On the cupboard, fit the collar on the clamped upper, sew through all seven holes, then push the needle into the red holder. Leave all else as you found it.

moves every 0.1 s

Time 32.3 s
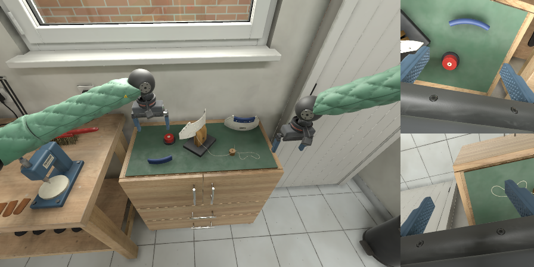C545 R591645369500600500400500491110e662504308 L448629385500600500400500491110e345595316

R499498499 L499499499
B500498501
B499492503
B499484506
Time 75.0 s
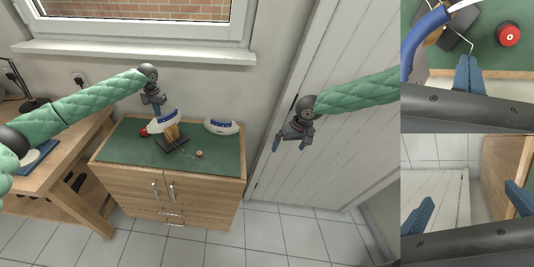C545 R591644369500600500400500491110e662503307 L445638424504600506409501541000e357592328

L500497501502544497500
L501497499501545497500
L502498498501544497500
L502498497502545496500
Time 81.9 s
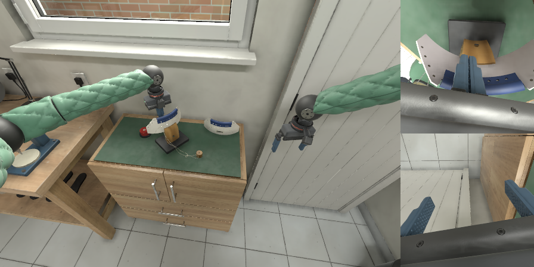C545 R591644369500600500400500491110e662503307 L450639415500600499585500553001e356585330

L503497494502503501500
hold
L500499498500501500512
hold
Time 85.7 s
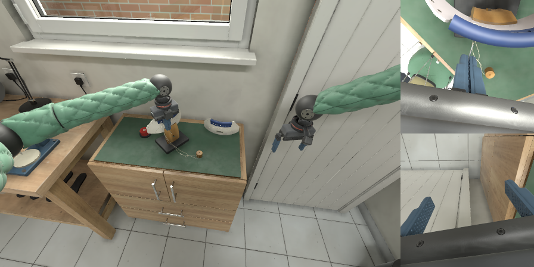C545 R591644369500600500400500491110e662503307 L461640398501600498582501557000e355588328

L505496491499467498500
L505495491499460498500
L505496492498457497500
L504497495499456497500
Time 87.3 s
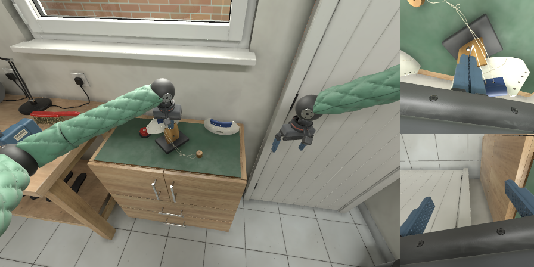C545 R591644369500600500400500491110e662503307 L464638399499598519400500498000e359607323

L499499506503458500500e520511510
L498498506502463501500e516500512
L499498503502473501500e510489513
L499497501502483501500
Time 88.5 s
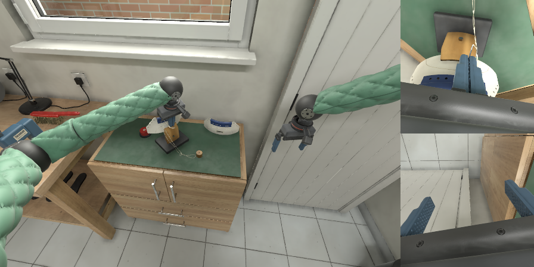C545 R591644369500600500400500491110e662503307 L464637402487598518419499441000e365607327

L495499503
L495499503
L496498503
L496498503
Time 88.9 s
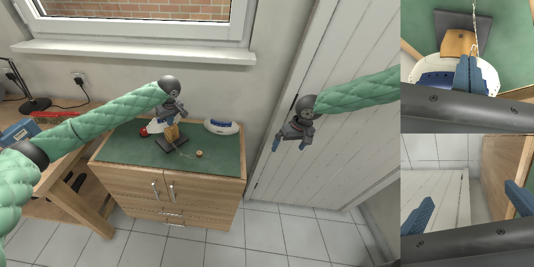C545 R591644369500600500400500491110e662503307 L462638404487598517419500441000e364607327

L496499503
L496499504
L496499504
L496498503
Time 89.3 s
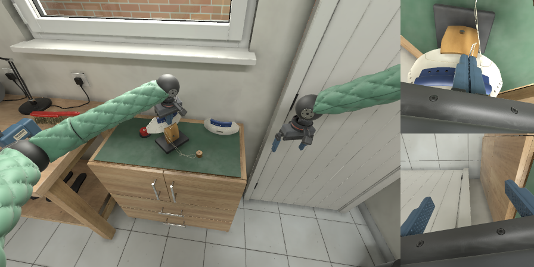C545 R591644369500600500400500491110e662503307 L461638406487598517419500441000e364606327

L496498503
L496498503e502497503
L497499501
L498499499501500500513
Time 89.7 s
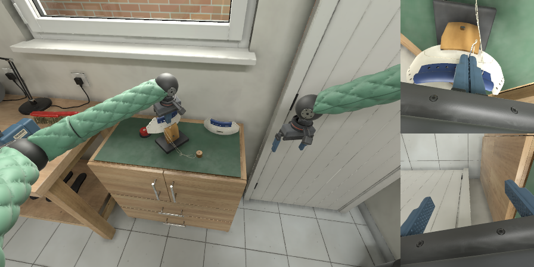C545 R591644369500600500400500491110e662503307 L459638407487598517419500441000e364605327

hold
L500498499500500500500
L500498499
hold
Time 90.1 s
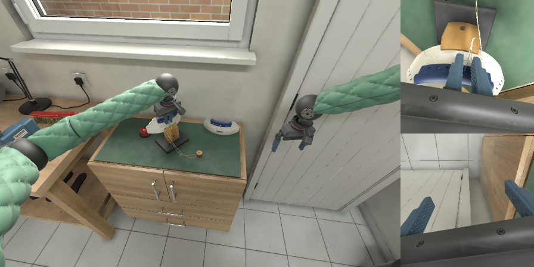C545 R591644369500600500400500491110e662503307 L459638407487598517419500441013e364605327

hold
hold
hold
hold
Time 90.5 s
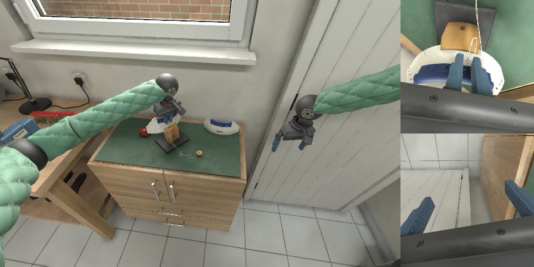C545 R591644369500600500400500491110e662503307 L459638407487598517419500441013e364605327

hold
hold
hold
L502502496502500501504
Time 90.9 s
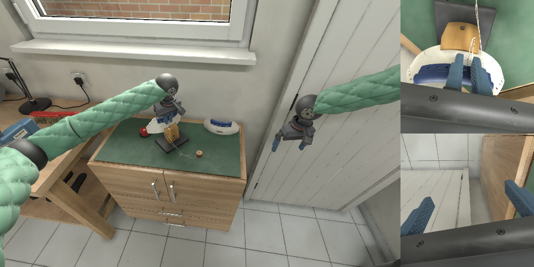C545 R591644369500600500400500491110e662503307 L459638407487598517419500441013e364605327

L504505492504499502500
L506508488505499503500
L507508487506500504500
L507508489505500504500
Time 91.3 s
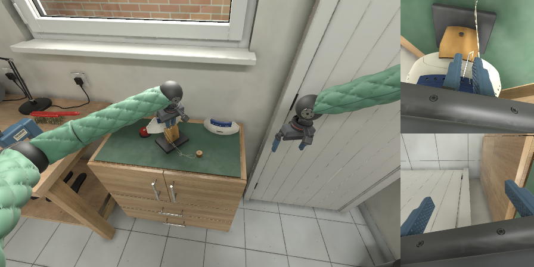C545 R591644369500600500400500491110e662503307 L462641403483596524420500441017e364607327

L505506491504500503500
L502503494
L500500497
hold
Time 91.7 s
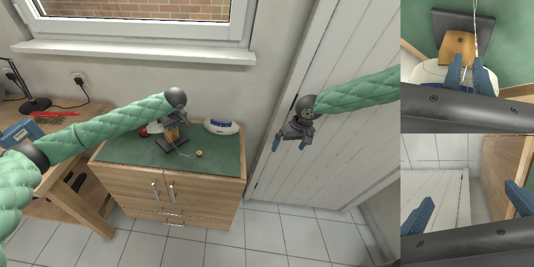C545 R590644369500600500400500491110e662503307 L464643401480594527420500441017e365608326

L499499499500500500483
hold
hold
hold
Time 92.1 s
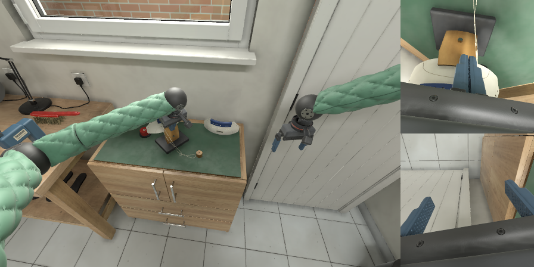C545 R591644369500600500400500491110e662503307 L464643401480594527419500441001e365608326

L499498499
L498496500497500498500
L497493502494500495500
L496491503490500492500
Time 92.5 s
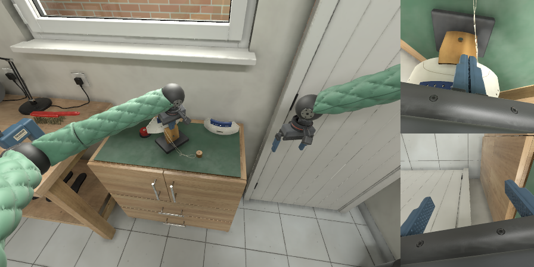C545 R591644369500600500400500491110e662503307 L463642402483596523420500441001e365608326

L495491504487500490500e503498503
L495492505488500491500
L495493505491500493500
L496495503492500494500
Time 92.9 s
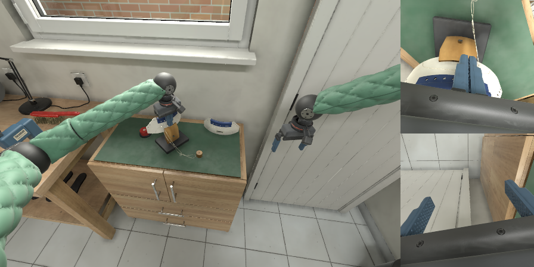C545 R591644369500600500400500491110e662503307 L461639405497600505420500441001e364608326

L496495503493500495500e502493505
L496497504496500497500e500486507
L495497505e499487506
L496498502e501494504
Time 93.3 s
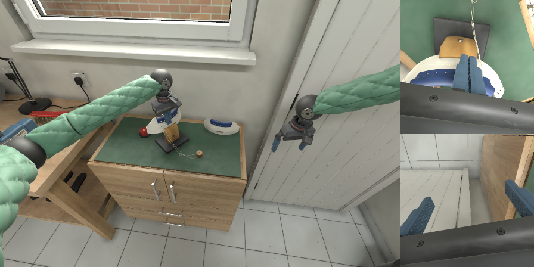C545 R591644369500600500400500491110e662503307 L460638407501600499420500441001e363603328

L498498500500500500512
hold
hold
hold
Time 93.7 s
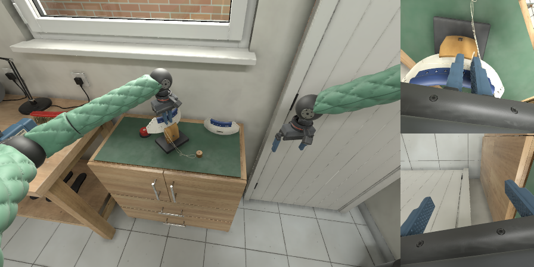C545 R591644369500600500400500491110e662503307 L460638407501600499420500441013e363603328

L499498498
L500490498
L500480498
L499473500500500499500e502485508
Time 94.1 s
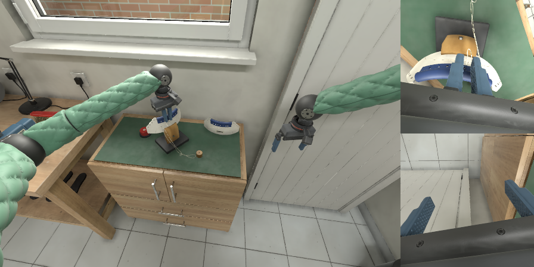C545 R591644369500600500400500491110e662503307 L460633407501600499420500441013e363601328

L495472503498500498500e499472511
L488483513493500495500e501479509
L482494522489500492500
L485509518491500494500
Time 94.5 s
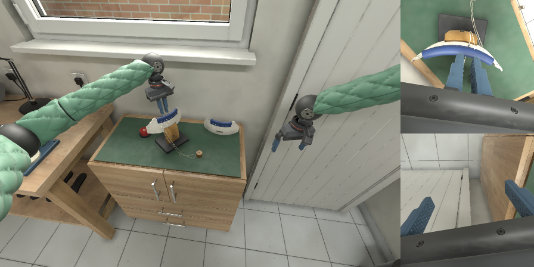C545 R591644369500600500400500491110e662503307 L455628414509599488420500441013e362593331

L492517509495500496500
L498520500
L500519497
L501516496
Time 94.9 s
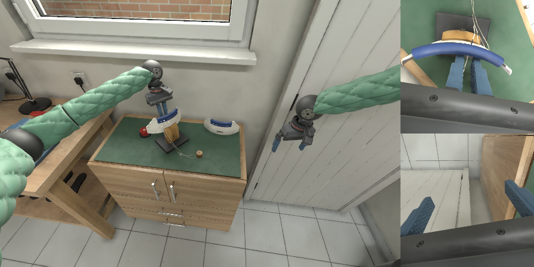C545 R591644369500600500400500491110e662503307 L454637414511598485420500441013e363597330

L501512496
L500506497
hold
hold
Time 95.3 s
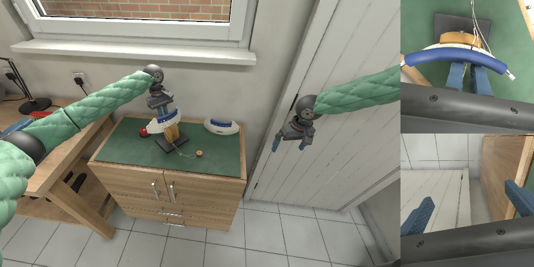C545 R591644369500600500400500491110e662503307 L454640414511598485420500441013e363599329

hold
hold
L500498499500500500487
hold
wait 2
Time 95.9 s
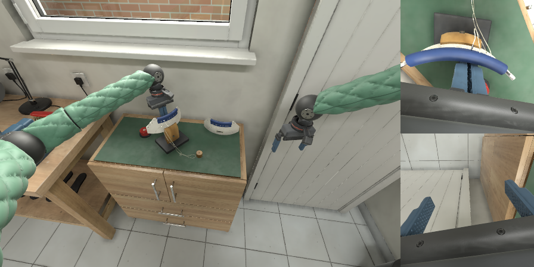C545 R591644369500600500400500491110e662503307 L455639414511598485420500441003e363599329

L498499499501500500500
L497499501503500502500
L496499503505501504500
L495499506507501505500
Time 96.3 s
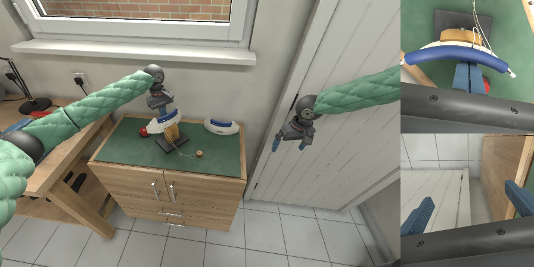C545 R591644369500600500400500491110e662503307 L454640415509599488419500441000e363599329

L493499509509500506500
L490500511508500505500
L488500512506500504500
L487496514504501503500
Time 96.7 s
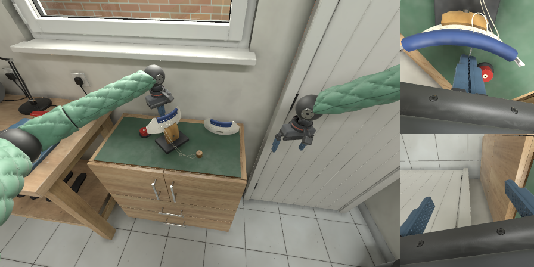C545 R591644369500600500400500491110e662503307 L450640420500600500419500441000e362597330

L484491514502502502500e503490506
L473483513502503501500e496486503
L461474512502504501500e488484497
L454469506502504502500e483482493
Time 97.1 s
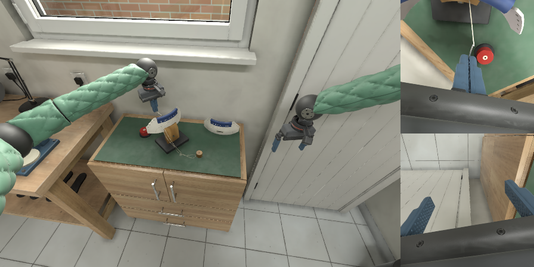C545 R591644369500600500400500491110e662503307 L441635426498600503417500444000e357590328

L453467501502504502500
L452466499502504502500
L453466499502505502500
L454467499502505502500
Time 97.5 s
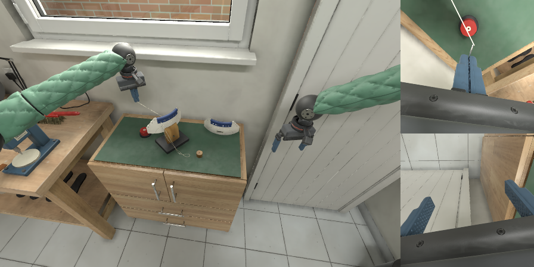C545 R591644369500600500400500491110e663503307 L418619427495600507413499451000e347582322

L452467499502504502500e482483487
L453467499502504502500e484480489
L452467499502504502500
L452466499502505502500
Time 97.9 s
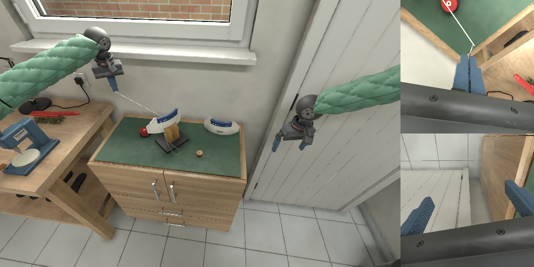C545 R591644369500600500400500491110e663503307 L397605427492599510410498457000e337574314

L452467499502505502500
L452466499502504502500
L453468499502504502500
L452467499502504502500e491485490
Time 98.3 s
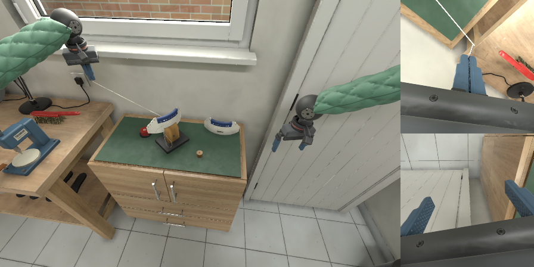C545 R591643369500600500400500491110e663504307 L377591427491599514407496463000e331567307

L452466499502504502500e492483491
L452466499502504502500
L454466499502505502500
L453466499503505502500
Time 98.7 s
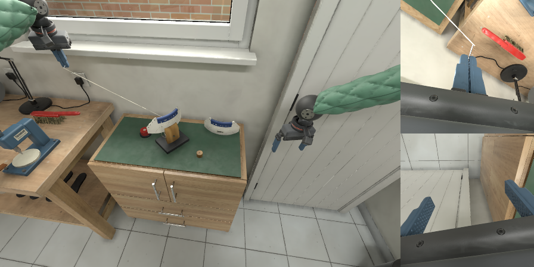C545 R591644369500600500400500491110e663504307 L355576427489598517405495470000e326560302

L454467499502504503500
L452466499502504503500e499485499
L455467499502504502500e501484501
L460470498502504502500e502488503
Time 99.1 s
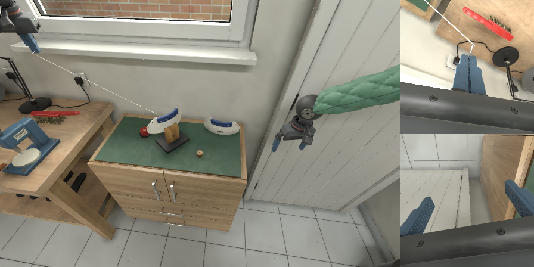C545 R591643369500600500400500491110e663503307 L335562427487597521403493476000e323553298

L467475499502503502500e503489504
L475481499502502501500e504491507
L482486500501502501500
L490492500
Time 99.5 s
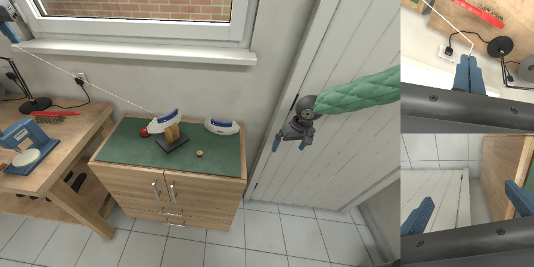C545 R591643369500600500400500491110e663504307 L323554428487596523402492480000e323549297

hold
L501498498
hold
hold
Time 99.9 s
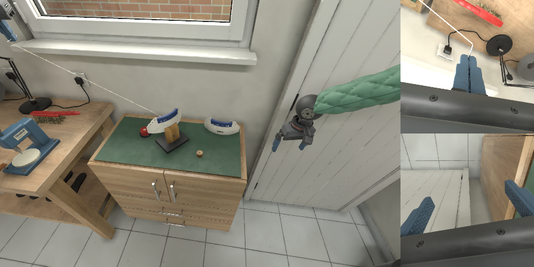C545 R591643369500600500400500491110e663503307 L322553428487596524402491480000e323549297

hold
hold
L502498498
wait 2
L501498499
hold
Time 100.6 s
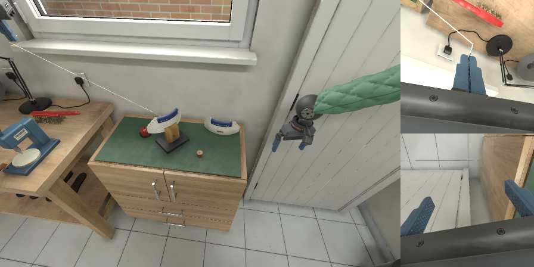C545 R591643369500600500400500491110e663503307 L322553428487596524402491480000e323549297

L505500498500502500500
L514505496500505501500
L526513494499510502500
L541521492498516502500
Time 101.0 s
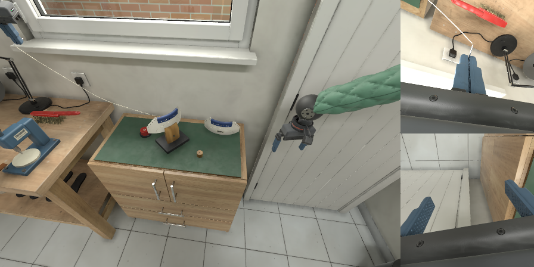C545 R591643369500600500400500491110e663503307 L328557427487596524401490488000e322551296

L552527490498521502500
L558532488497524503500e501515501
L561533488497525503500e503514504
L562533488497525503500e506515509
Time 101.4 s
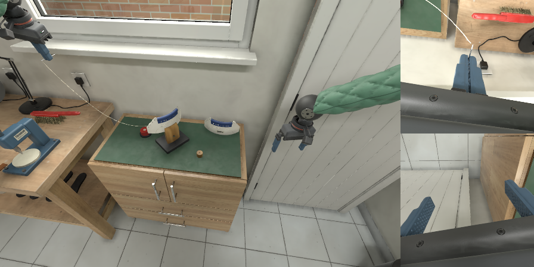C545 R591644369500600500400500491110e663504307 L352571422491597524404485522000e321557294

L562534487496525503500e508516512
L560533488497525502500e509513514
L561533488497526501500
L563533487497527501500
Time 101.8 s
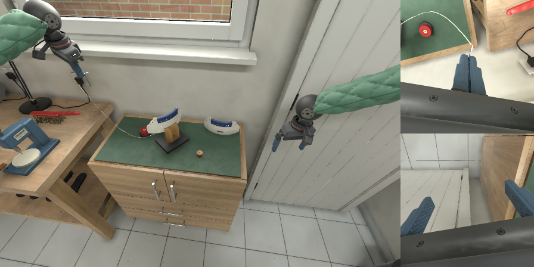C545 R591643370500600500400500491110e663503307 L379586417496597522420483558000e323563297

L562534487497527500500
L561534487497526499500
L561534486497526499500e518518522
L561534486497527500500e521517525
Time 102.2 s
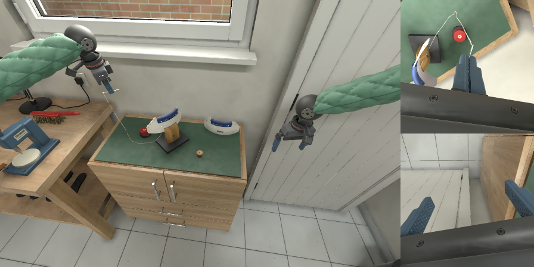C545 R591644369500600500400500491110e663504307 L406602412504598518450487586000e328571303

L559533490497528500500e524516528
L557534496496530499500
L551533505496534498500
L541530516495538497500
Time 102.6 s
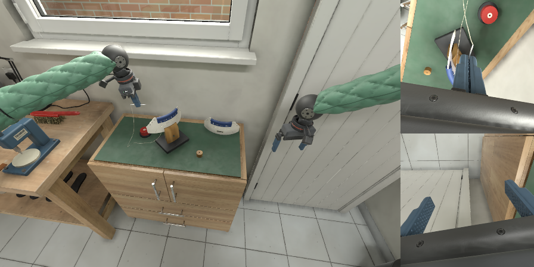C545 R591643370500600500400500491110e663503307 L429616410510599510488491599000e338577315

L534528524495542497500
L529526527495542497500
L527525524495538497500e544509534
L522521514497530497500e536507526
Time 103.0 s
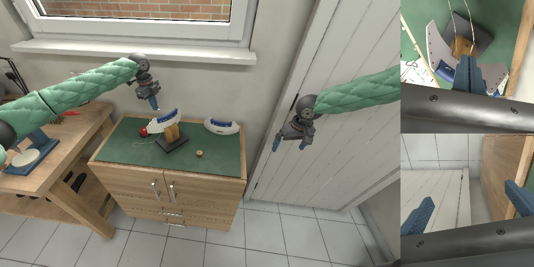C545 R591644369500600500400500491110e662503307 L445630422515598491553500585000e355583329

L518517503498523497500
L514514494498516498500
L510509491499510499500
L504503494
